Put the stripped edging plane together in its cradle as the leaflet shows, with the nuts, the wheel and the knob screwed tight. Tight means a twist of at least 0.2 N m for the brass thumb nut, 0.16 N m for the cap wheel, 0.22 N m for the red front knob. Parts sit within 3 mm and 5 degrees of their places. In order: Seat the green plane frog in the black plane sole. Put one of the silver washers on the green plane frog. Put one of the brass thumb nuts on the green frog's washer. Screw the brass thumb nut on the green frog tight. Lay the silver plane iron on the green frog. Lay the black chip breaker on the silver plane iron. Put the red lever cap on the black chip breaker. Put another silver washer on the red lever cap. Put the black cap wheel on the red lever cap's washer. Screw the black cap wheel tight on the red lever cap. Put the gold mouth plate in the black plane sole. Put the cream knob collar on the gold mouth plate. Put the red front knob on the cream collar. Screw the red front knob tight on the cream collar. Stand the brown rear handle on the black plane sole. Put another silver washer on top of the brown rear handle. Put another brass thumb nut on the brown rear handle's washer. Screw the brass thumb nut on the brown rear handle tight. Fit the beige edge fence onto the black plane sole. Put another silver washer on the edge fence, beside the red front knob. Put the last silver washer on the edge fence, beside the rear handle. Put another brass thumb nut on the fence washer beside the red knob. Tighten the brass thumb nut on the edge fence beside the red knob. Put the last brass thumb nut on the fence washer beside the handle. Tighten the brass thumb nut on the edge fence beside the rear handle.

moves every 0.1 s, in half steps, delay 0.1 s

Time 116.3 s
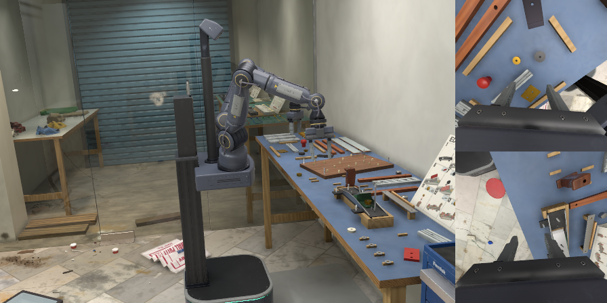C514 R582616682502599484599496488055e512529710 L599634861499600500437500422064e530535874

R425458594520514502500 L600542423498478498500
R431462588518514502500 L600542425500478498500
R438466580516512500500 L596540427500478498500
R448472564514510500500 L590538431500478498500
R460478548512506502500 L578536440500482498500
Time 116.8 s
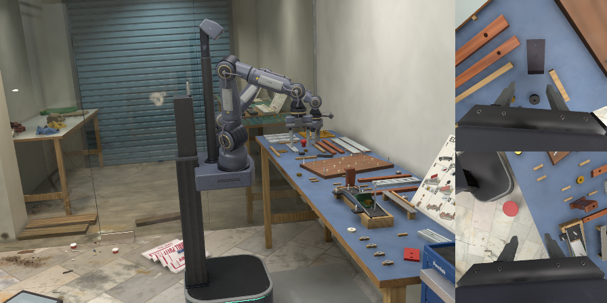C514 R568608700501600495598498478055e496523724 L621644843499600500452500412064e553551860

R474486532508504502500 L560536456500486498500
R484490520 L540536472
R492494510502502500500 L518530490500496498500
L504520500
hold
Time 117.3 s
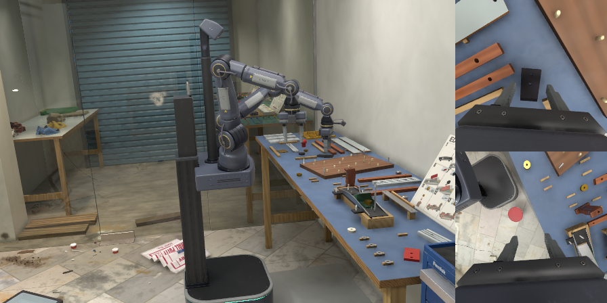C514 R564606705501600499597499476055e493522727 L631652836500600500459500409064e561561854

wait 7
L498498502
hold
hold
hold
L498508500
L498520500
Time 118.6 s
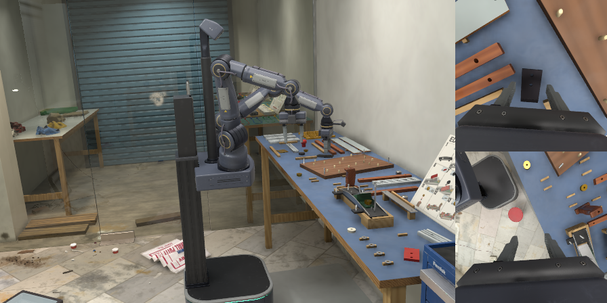C514 R564606705501600499597499476055e493522727 L631653837500600500458500409064e561561854

L498530502
L498530502
L498524502
L498514500
L498506500
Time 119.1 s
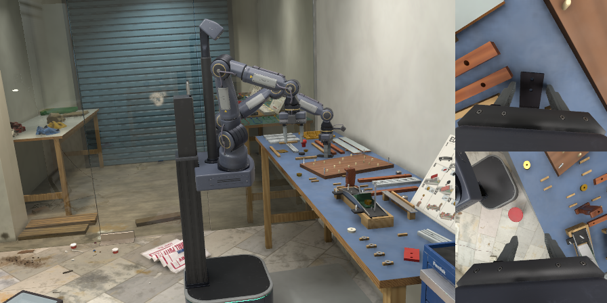C514 R564606705501600499597499476055e493522727 L631660837500600500458500409064e563564854

hold
hold
L498498502498500500460
L498498502498500500460
L498498502500500500460
L498500500500500500460
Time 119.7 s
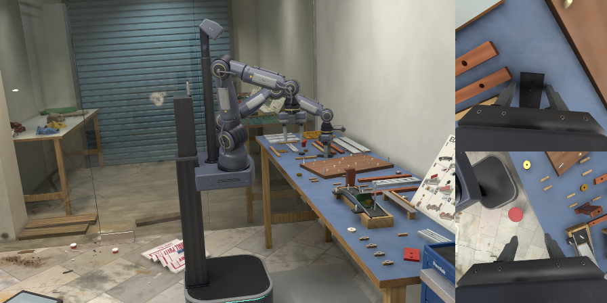C514 R564606705501600499597499476055e493522727 L631660837500600499458499409050e563564854

L498500500500500500490
L498500500500500500490
L498500500500500500490
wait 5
L496484500
L494464500
R496498500 L482430496
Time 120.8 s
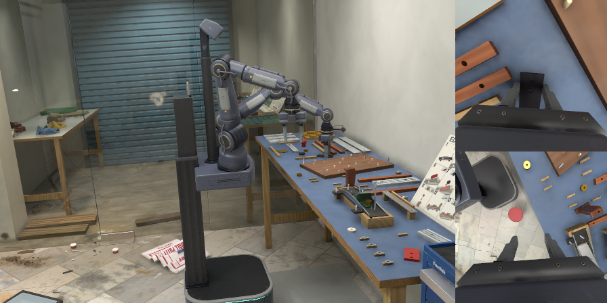C514 R565606705501600499597499476055e493522727 L630657837500600500458499409047e562563854

L468408494
L462402490
L464412492
L472432492
L478448496
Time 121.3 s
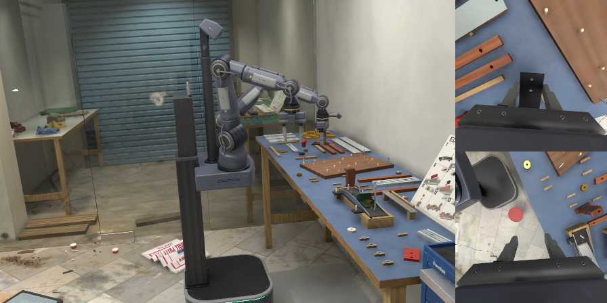C514 R564606704501600499597499476055e493522727 L623636834500600500458500409047e552549855

L480460496
L480454496
L472436494
L464416492
L462416492502500500500
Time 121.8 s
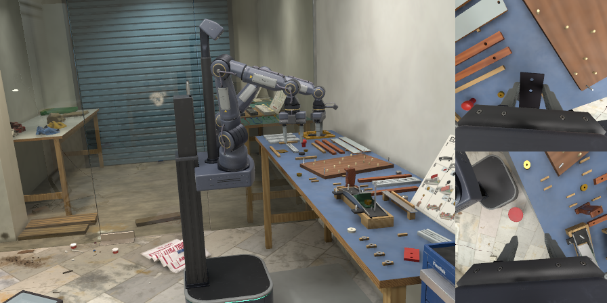C514 R564606704501600499597499476055e493522727 L616621833500600500458500409047e544541856

L468430494
L478450496
L486470498
L492486498
hold
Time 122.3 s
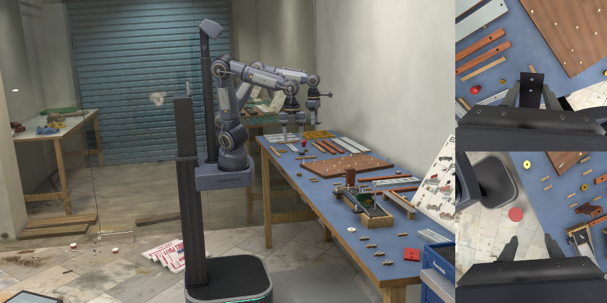C514 R564606704501600499597499476055e493522727 L612610832500600500458500409047e539536856

hold
L498498502
B499500500
B492503500
B478509500
B463515500
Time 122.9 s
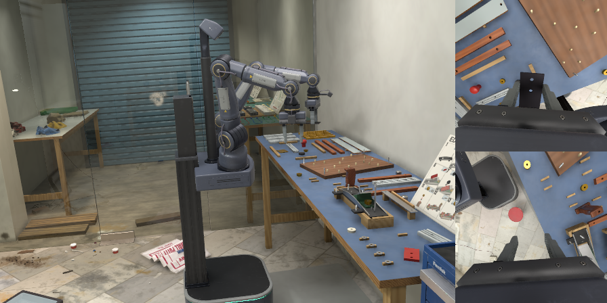C514 R563606705500600499597500476055e489522728 L610611832499600501458500409047e535536857

B453519500
B449521500
B452520500
B462516500
L506502500500500500500 B475510500
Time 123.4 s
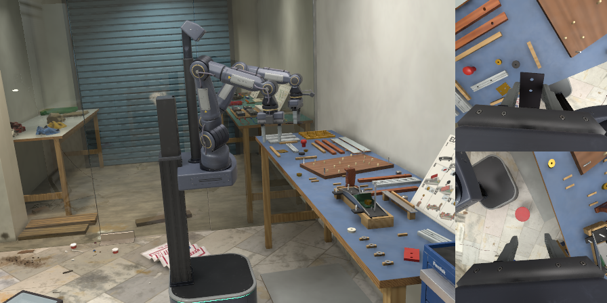C514 R536606713501600499597499476055e465522735 L583610840500600500458500409047e511536864

B489503500
B491496500
B482490500
B469484500
L486490496 B458479500
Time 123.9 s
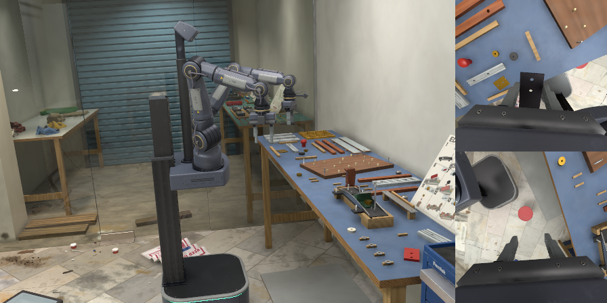C514 R528606709500600499597500476055e456522732 L576611836500600500458500409047e502536861

B450475500
B443472500
B440469500
B440469500
B442471500
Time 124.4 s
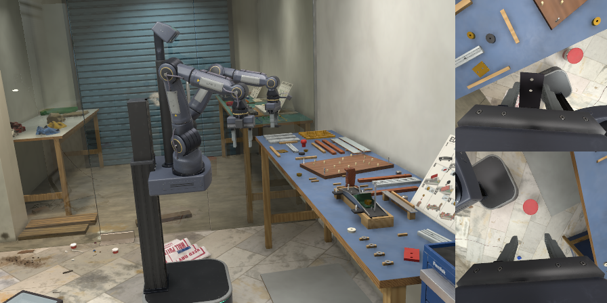C514 R503606693501600499597499476055e429522714 L551610821500600500458500409047e475536843

B446473500
B452476500
B460480500
B471485500
B482491500
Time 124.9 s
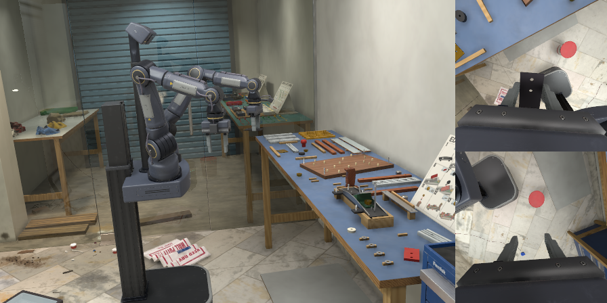C514 R480606678501600499597499476055e408522700 L528610805500600501458501409047e454536830

B493496500
B499495500
B501488500
B501480500
B500473500
